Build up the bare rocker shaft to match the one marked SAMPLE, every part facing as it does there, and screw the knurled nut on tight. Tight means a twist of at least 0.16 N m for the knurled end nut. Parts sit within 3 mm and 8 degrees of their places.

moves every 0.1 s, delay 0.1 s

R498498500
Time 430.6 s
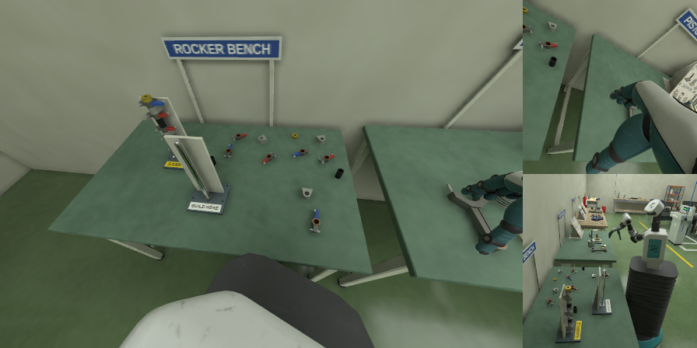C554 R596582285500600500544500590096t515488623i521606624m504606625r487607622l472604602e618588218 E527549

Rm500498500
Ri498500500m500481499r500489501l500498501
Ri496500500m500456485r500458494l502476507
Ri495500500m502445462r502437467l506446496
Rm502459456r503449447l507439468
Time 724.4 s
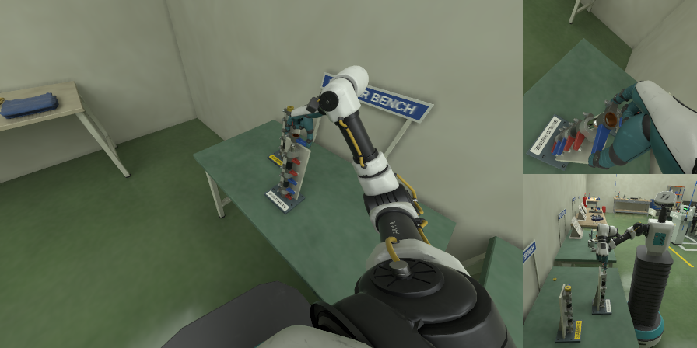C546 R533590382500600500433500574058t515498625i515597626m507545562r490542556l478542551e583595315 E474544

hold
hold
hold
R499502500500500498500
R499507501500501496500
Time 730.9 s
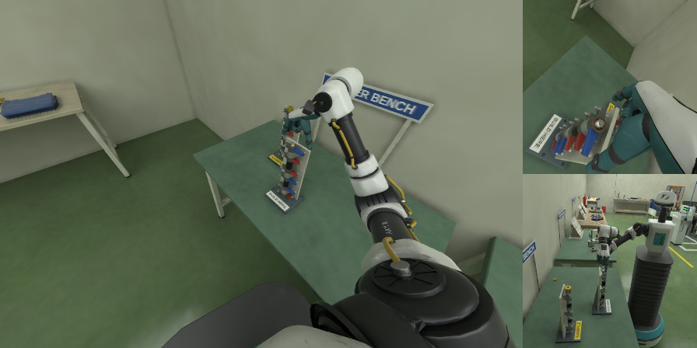C546 R532592382503600500433503574071t515488623i517605624m504543584r490540566l479539559e578598317 E474544

Ri506501500m501552542
Rm504553525
Rm500534506
Rm500517500
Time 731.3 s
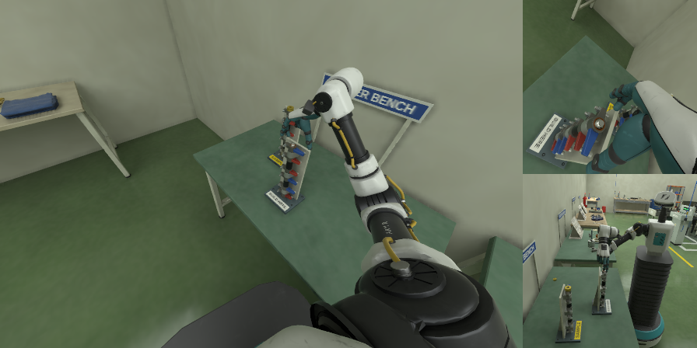C546 R532592382503600500433503574096t515488623i523606624m507598626r490540566l479539559e578598317 E474544

hold
hold
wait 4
R505496502500503500500
R513494506500507500500t500511502i500492502m500494500
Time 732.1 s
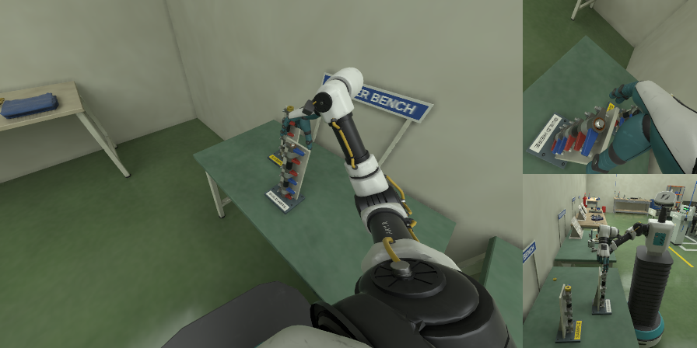C546 R533592382503600499433503574096t515487623i523606624m506606625r490540566l479539559e579598317 E474544

R525496512499514501500t500517502i500483502m500488500
R535502516499520502500t500515501i500485501m500488500
R546509520499525502500t500510500i500490500m500488500
R553514521499528501500t500510499i500491499m500488500
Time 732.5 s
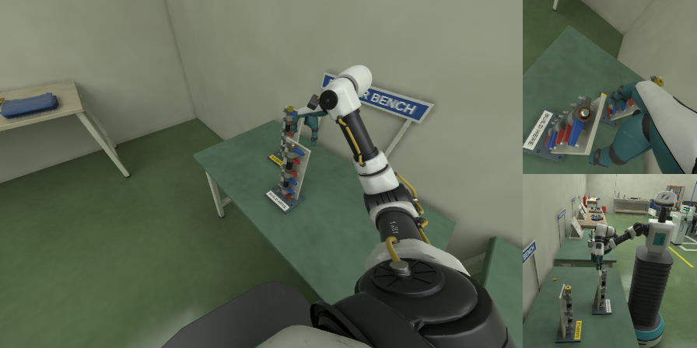C546 R542592387502600498447503585076t515502625i523591626m506595625r490540566l479539559e585594315 E474544

R555519520498529500500t500512500i500490500m500488500
R555524516498528499500t500505500i500490500m500488500
R551530511497526498500t500504500i500495500m500495500
R548533507496524497500t500503500i500497500m500496500
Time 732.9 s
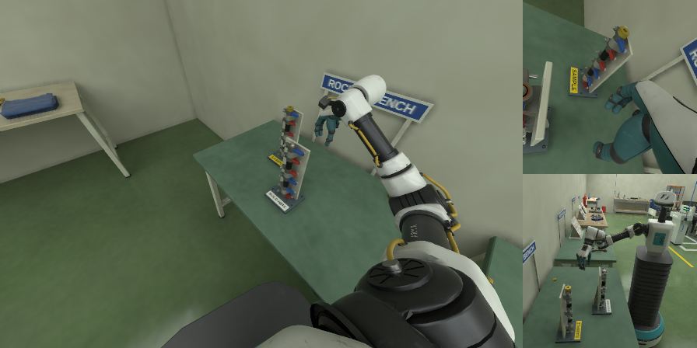C546 R567602396499600494489506599050t515514625i523579626m506579625r490540566l479539559e597588307 E474544

R539533502496520497500i500498500
R529530498496515497500i500499500
R518522496497510497500t500505499i500497499m500496499
R510515496497506498500t500501500i501500500m500499500
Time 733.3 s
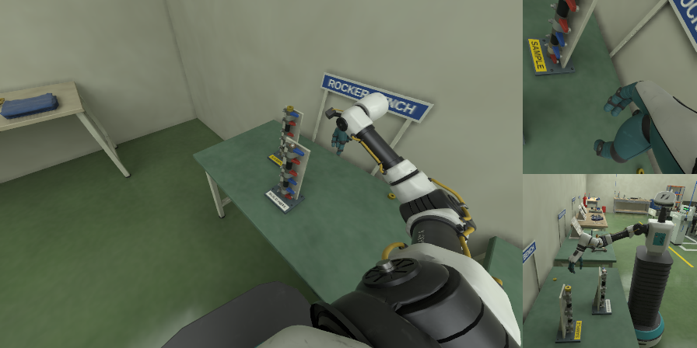C546 R581614397500599489514511598045t515517625i523576626m506577625r490540566l479539559e599589304 E474544

R504506497t500499500m500501500
R500500498500501499500
Ri500501500m500501500
hold
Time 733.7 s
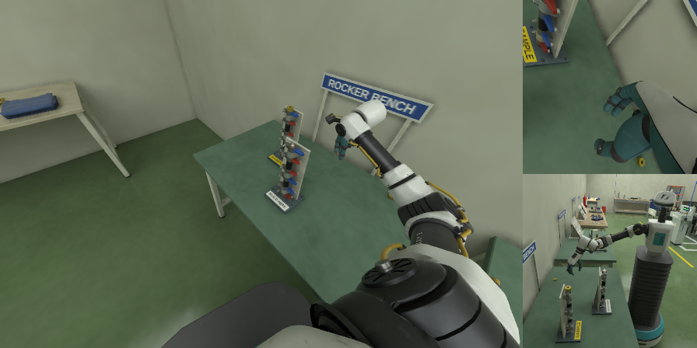C546 R584618396501599486520513597044t515517624i524576625m506577625r490540566l479539559e598590304 E474544

B500499500
B502492500
B505479500
B508468500
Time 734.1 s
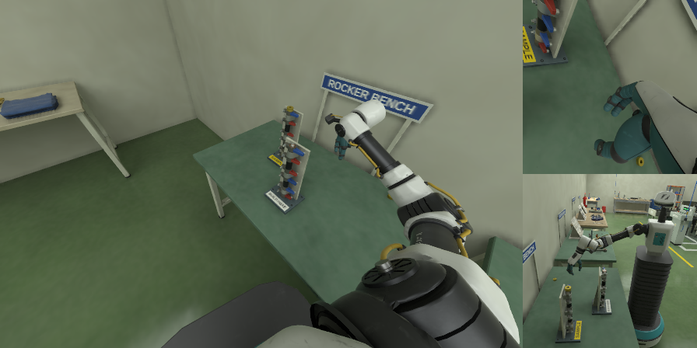C546 R584617397502599487520513597045t515517624i524577625m506577625r490540566l479539559e601591306 E474544

B509464499
B508469499
R497497498 B505480500
hold
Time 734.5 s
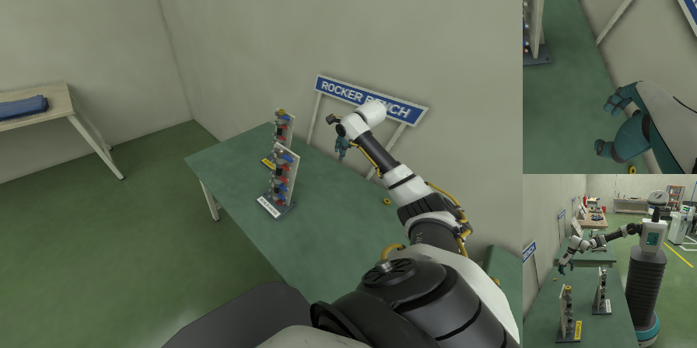C547 R583619396501599486520514597045t515517624i524577625m506577625r490540566l479539559e597591303 E474544

hold
hold
hold
hold
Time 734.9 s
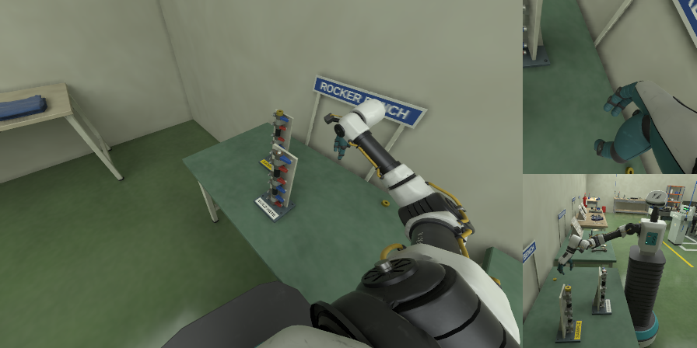C546 R584617396502599487520513597045t515517624i524577625m506577625r490540566l479539559e599591305 E474544

hold
hold
hold
hold
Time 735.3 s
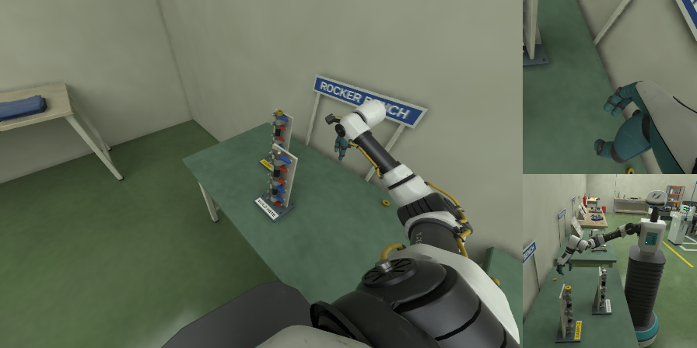C546 R584618396501599486520513597045t515517624i524577625m506577625r490540566l479539559e598591304 E474544

hold
R506503499500502500500
R513509499500505500500
R522516498499509499500
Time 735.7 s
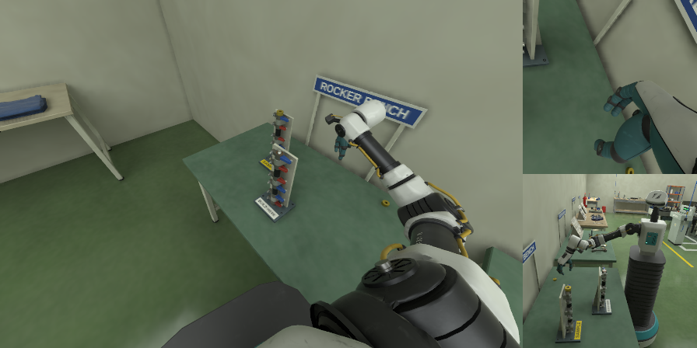C546 R585619397501599486521513597045t515517624i524577625m506577625r490540566l479539559e599590304 E474544

R530522496499513498500
R540529494500516498500
R546531492501518497500
R549533490501519496500
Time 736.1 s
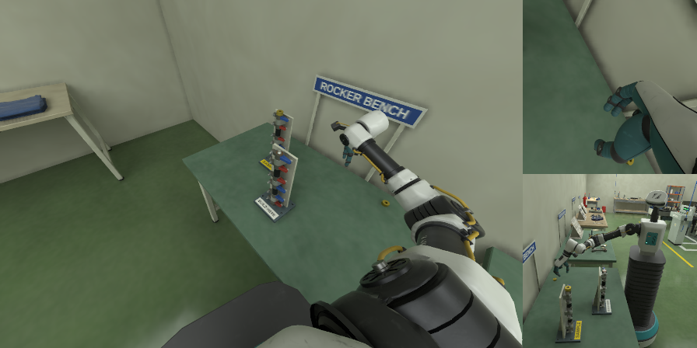C546 R597628396501599485537514592045t515517624i524577625m506577625r490540566l479539559e602590300 E474544

R549535487502519497500
R549535485503519497500
R549533483504518498500
R548533481504518498500
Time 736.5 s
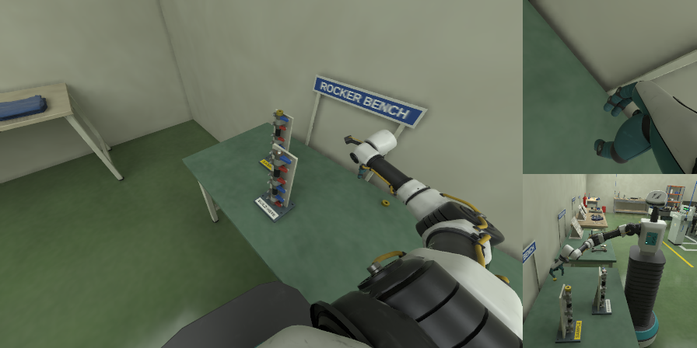C546 R618643392501599487561510578045t515517624i524577625m506577625r490540566l479539559e605590296 E474544

R548531479505518498500
R547529477505518499500
R546526475505517499500
R539521477505514499500
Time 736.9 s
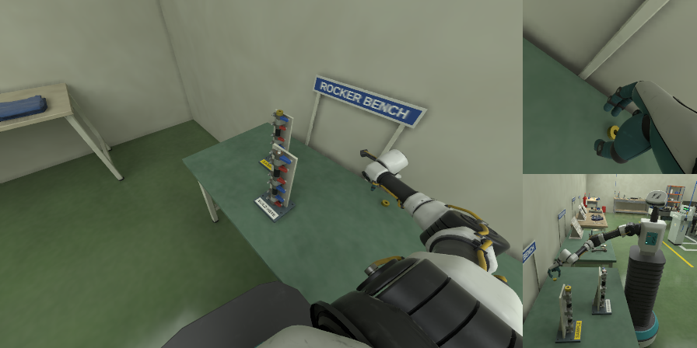C546 R638657384499600493580505560045t515517624i524577625m506577625r490540566l479539559e606592292 E474544

R531518480505511499500
R520513486503507499500
R510509491502504499500
R503504496
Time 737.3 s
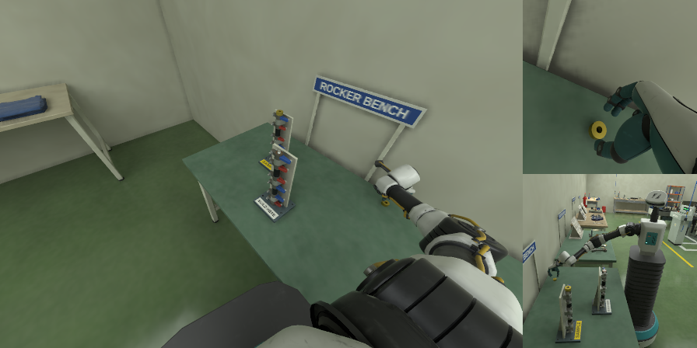C546 R652666377499600499588501547045t515517624i524577625m506577625r490540566l479539559e605595290 E474544

hold
hold
hold
R499506497
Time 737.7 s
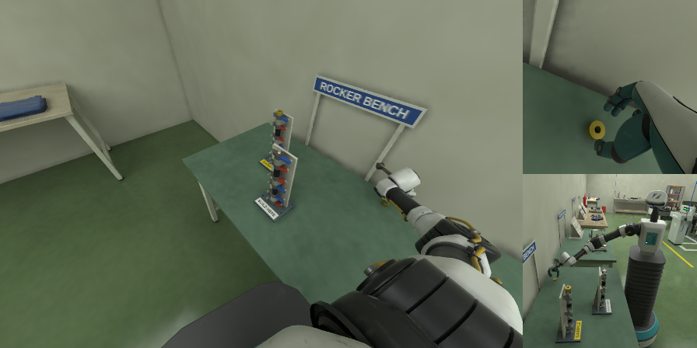C546 R653668376500600500589500545045t515517624i524577625m506577625r490540566l479539559e604596290 E474544

R499515497499500499500t500501500
R498519497t500506500i499497500m500497500
R497515499t500502500i500497500
R498508498t501508499i500496499m500496499
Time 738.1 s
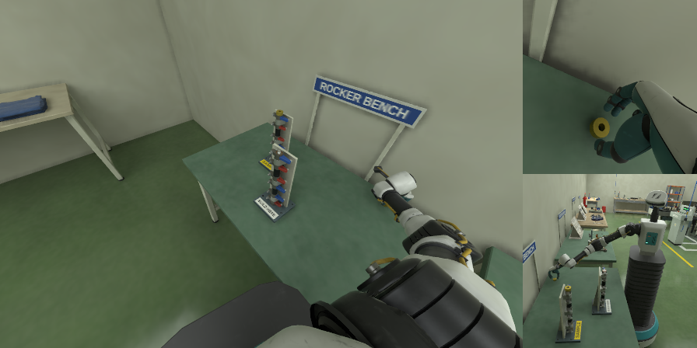C546 R653673376500600499589500545043t515518624i524576625m506576625r490540566l479539559e600601292 E474544

Rt500499500i500499500m500499500
Ri500501500m500501500
hold
Rt500504500i500496500m500496500
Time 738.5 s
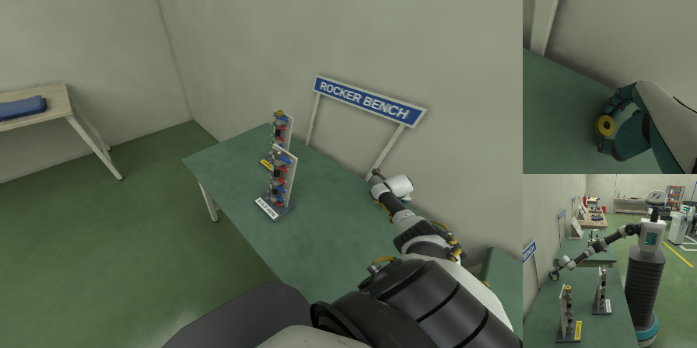C546 R653676376500600499589500545038t515521624i524574625m506574625r490540566l479539559e597603293 E474544

hold
Rt500505500
Rt500504500i500496500m500496500
Rt500504500i500496500m500496500
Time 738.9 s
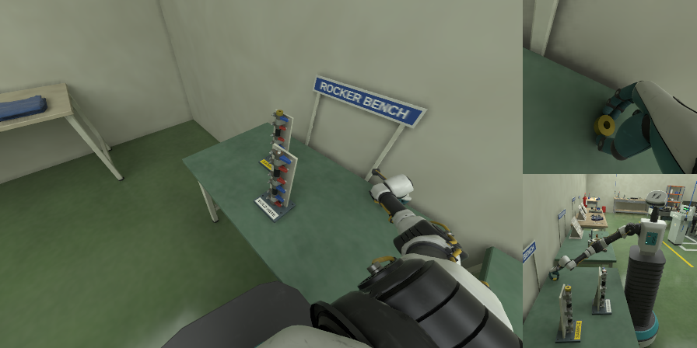C546 R653676376500600499589500545031t515524624i524570625m506570625r490540566l479539559e598603293 E474544

Rt500504500i500496500m500496500
Rt500499500i500501500m500496500
Ri500501500m500495500
Rt500509498i499496499m500498499
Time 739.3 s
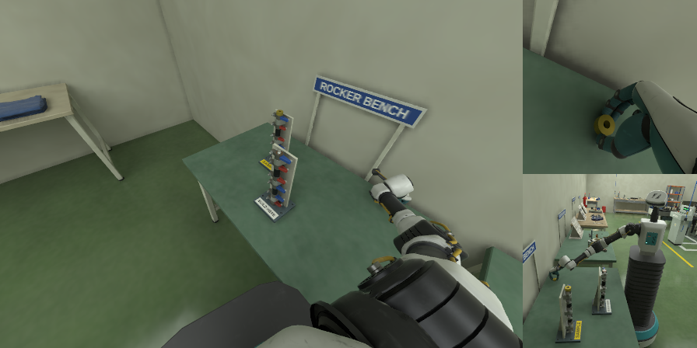C546 R653676376500600499589500545028t515525625i524569625m506566625r490540566l479539559e598603293 E474544

Rt501518495i499491498m500495497r500500497l500500498
Rt501515497i499493499m500497498
Rt501515496m500495498r500500497l501500497
Rt502515496i499492498m500494498r500500497
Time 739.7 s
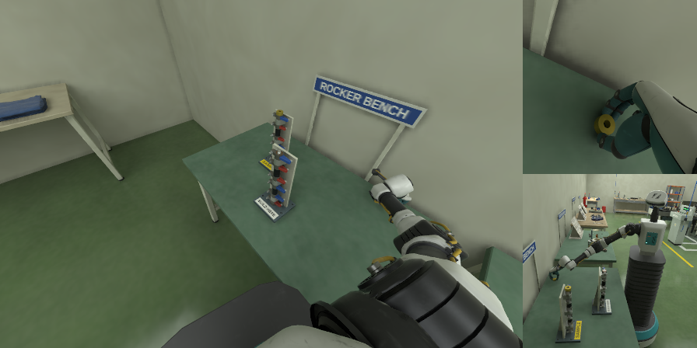C546 R653676376500600499589500545025t515527624i524568625m506566625r490540563l479539557e597603293 E474544

Rl501501498
Rr500500497l500500498
Rl500500498
Rt502516496m499493498r500501497l500500498
hold
Ri499491498r500501498l500501498
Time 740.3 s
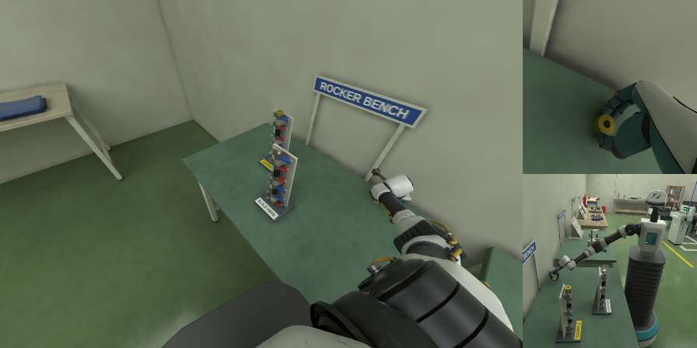C546 R653676376500600499589500545024t515527624i524567625m506566625r490540559l479540554e597603293 E474544

Rt502517495m500493497r500501498
hold
R499490498t502518495r499501499l500501499
R497482499i498490497r499502499
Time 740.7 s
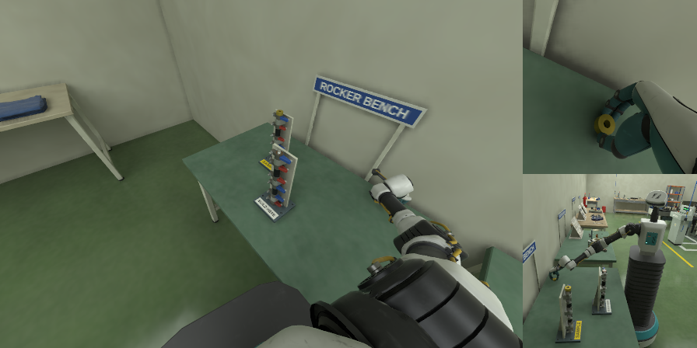C546 R653675376500600499589500545024t515527624i524567626m506565625r490541556l478541552e598603293 E474544

R489475505499496501500t502519494m500492497
R478473512498492502500i498489497
R464473519496486502500t502521494m500491497
R453474524495482502500
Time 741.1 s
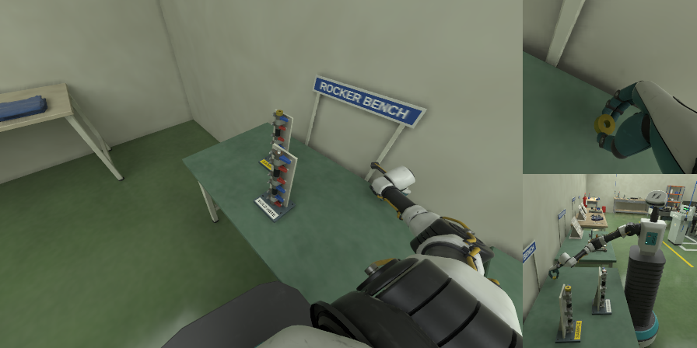C546 R645666381499600497584503555024t515528624i524567625m506565625r490543556l478542551e603597291 E474544

R447474525495479502500
R445473525495478503500
R445472522495477502500
R445471520496476502500
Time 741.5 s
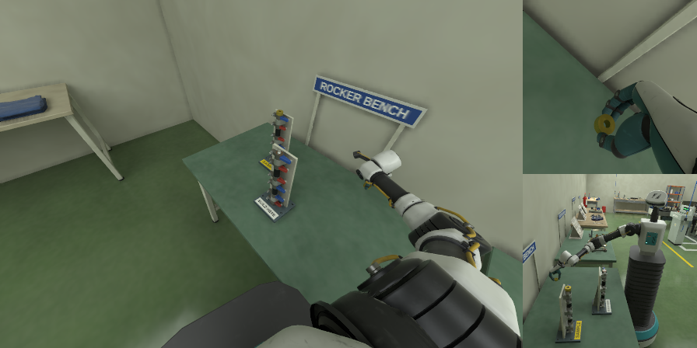C546 R623656390498599489563510577024t515528624i524567625m507565625r490543556l478542551e602596295 E474544

R445469518496475502500
R445467517497475502500
R446465515498475501500
R448464513498475501500
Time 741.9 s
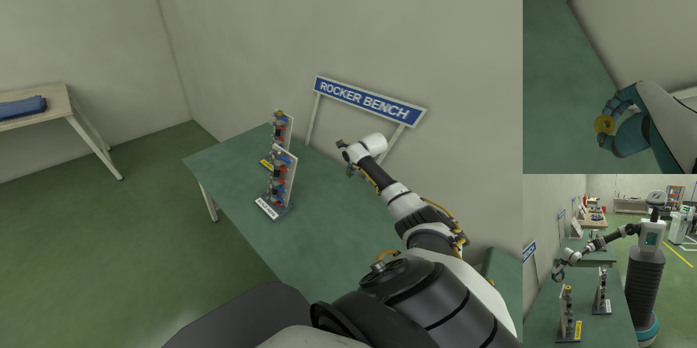C546 R603645397501599484535514592024t515528624i524567625m507565625r490543556l478542551e598597299 E474544

R447463512498474502500
R447463511499473502500
R447464510499474503500
R448466508499475504500
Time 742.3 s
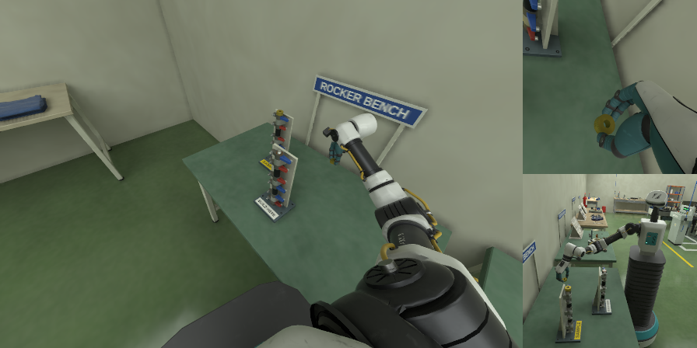C546 R582630402506598484498516599024t515528624i524567625m507565625r490543556l478542551e589599307 E474544

R454472507498479505500
R461478505498483505500
R472486503498489505500
R481491501499493504500
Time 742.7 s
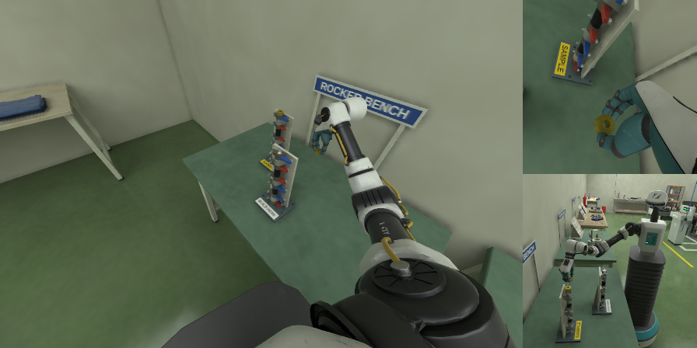C546 R564620405504598482470518594024t515528624i524567625m507565625r490543556l478542551e577599316 E474544

R491495499
R497497498500499501500
hold
hold
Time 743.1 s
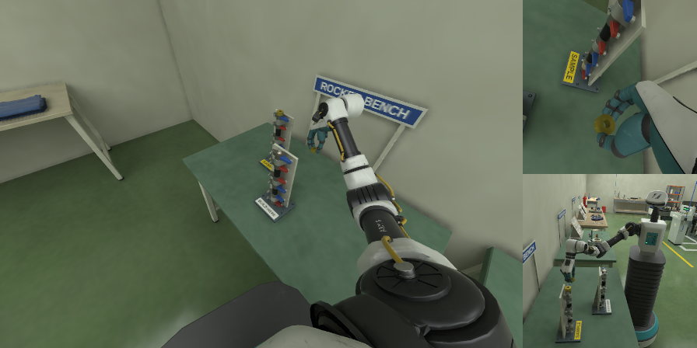C546 R560619405502598482465518592024t515528624i524567625m507565625r490543556l478542551e573598319 E474544

hold
hold
hold
R500498499
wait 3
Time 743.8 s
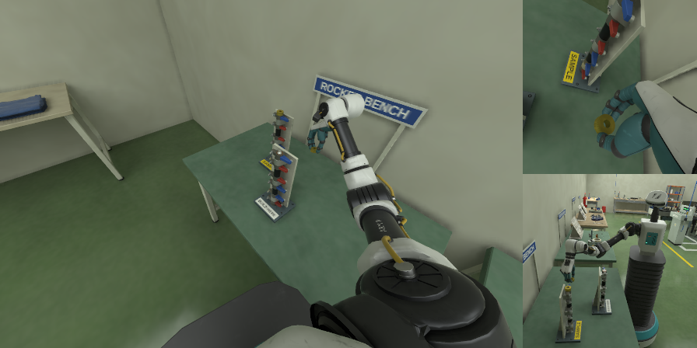C546 R560619405502598482465518592024t515528624i524567625m507565625r490543556l478542551e573598319 E474544

B497500496
B489502484
B477506466
B466510449
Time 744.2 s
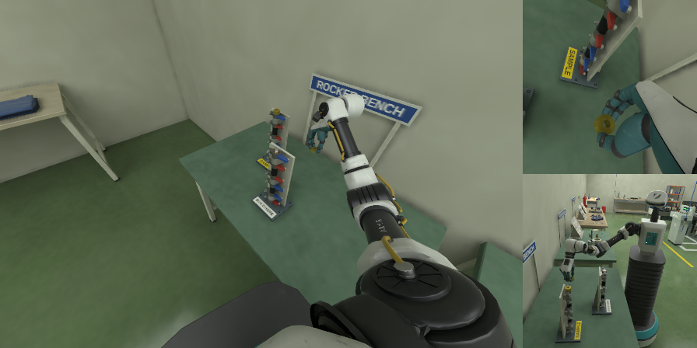C547 R561620404502598481465519592024t515528624i524568625m507565625r490543556l478542551e573598318 E474544

B459512439
B458512437
B462510443
B470507456
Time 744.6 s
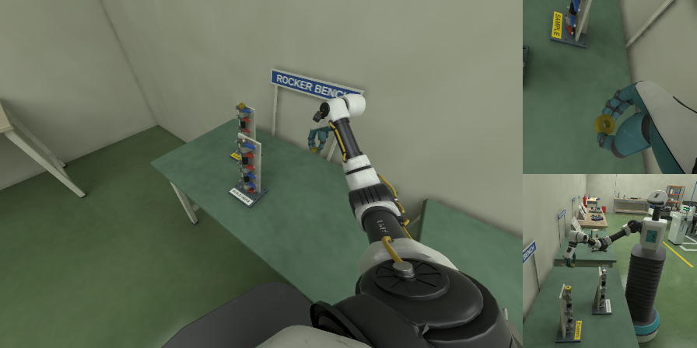C546 R560618405502598482465517592024t515528624i524567625m507565625r490543556l478542551e571598323 E474544

B482505473
hold
hold
Rt503520494i499488496m499491496
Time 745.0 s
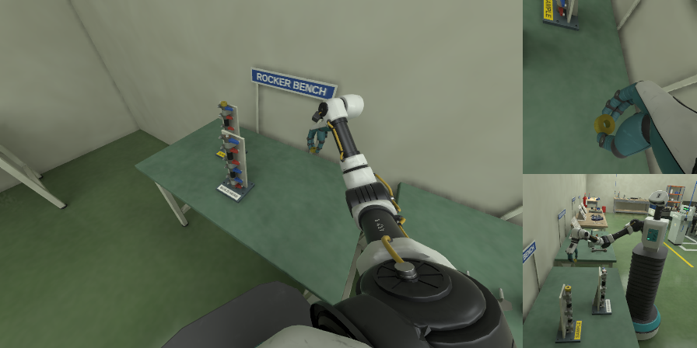C546 R560619406501598482465517592024t515528624i524567625m507565625r490543556l478542551e572598321 E474544

R501498498500500499500
R502496495
hold
hold
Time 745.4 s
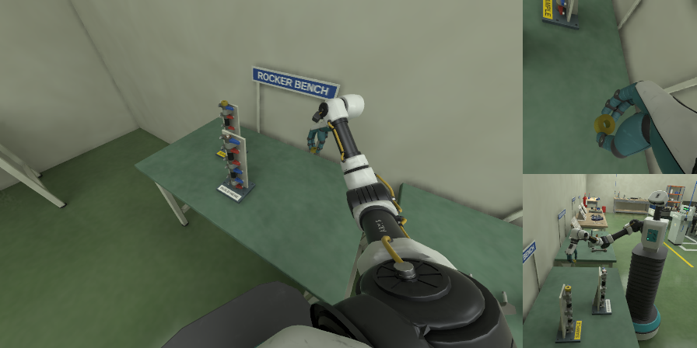C546 R561619405502598482465518592023t516527624i524567625m506565624r490543556l478542551e573598319 E474544

hold
hold
hold
R492496499500496500500
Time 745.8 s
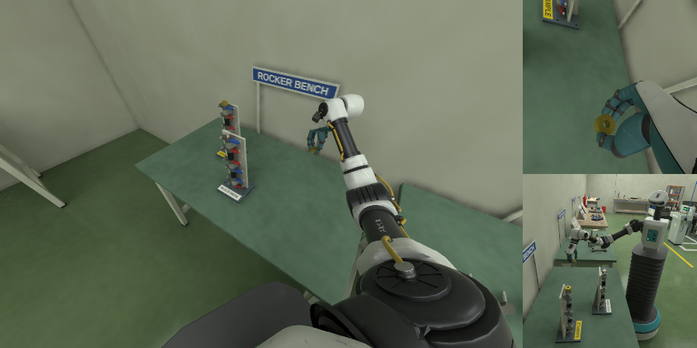C546 R560619405502598481465518592023t516527624i524567625m506565624r490543556l478542551e573598319 E474544

R483494500500491501500
R470489501501486502500
R460484501501482503500
R451476501501479504500
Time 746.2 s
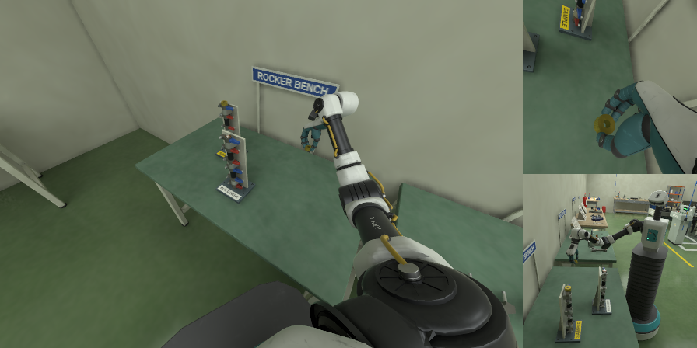C546 R549616406503598483449516584023t516527624i524567625m506565624r490543556l478542551e565598323 E474544

R446470500502477504500
R444466499502477505500
R444466498502477505500
R443467497503476505500
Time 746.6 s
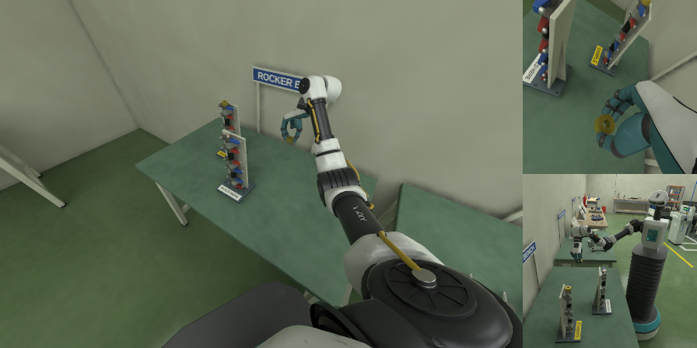C546 R530605406502599485426511566023t516527624i524567625m506565624r490543556l478542551e553593328 E474544

R441470496503474504500
R440473495503473504500t501520494m500492497
R439476493504472503500
R440481490504472503500
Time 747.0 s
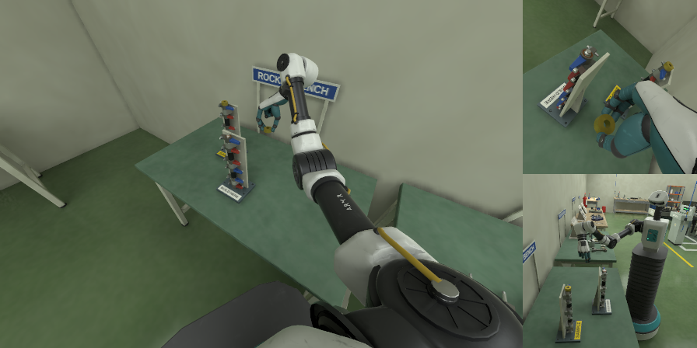C546 R502593405501600491404504529023t516527624i524567625m506565624r490543556l478542551e531579334 E474544

R442485487504473502500
R448490486504475502500
R453494485505477502500
R462499486504481501500
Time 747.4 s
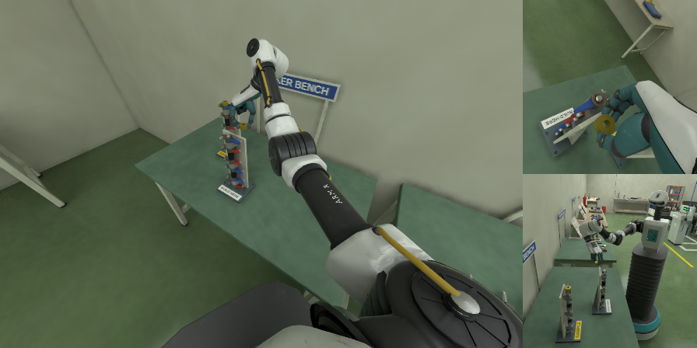C546 R481589400501600497400500492023t516528624i524567625m506565624r490543556l478542551e517568333 E474544

R470502487503485501500
R479504490502489501500
R488506493501493500500
R495503495
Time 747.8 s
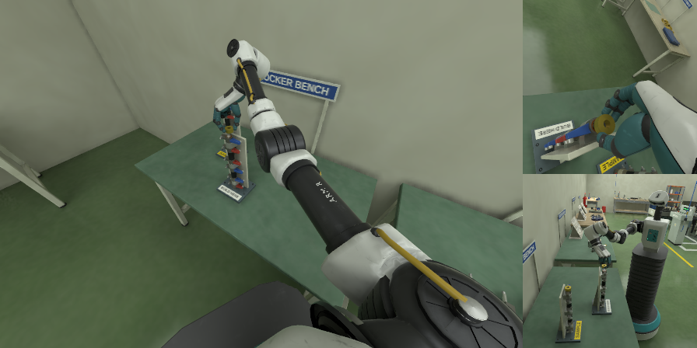C546 R471592396500600500403500475023t516527624i524567625m506565624r490543556l478542551e512564332 E474544

hold
hold
hold
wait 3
R500498497
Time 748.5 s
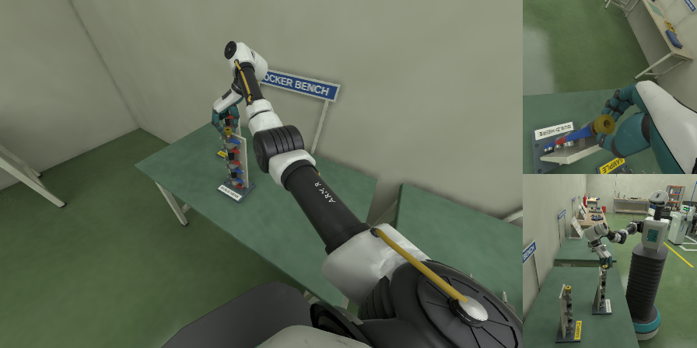C546 R471592396500600500403500475023t516527624i524567625m506565624r490543556l478542551e511565331 E474544

hold
hold
R499501498
R499504499
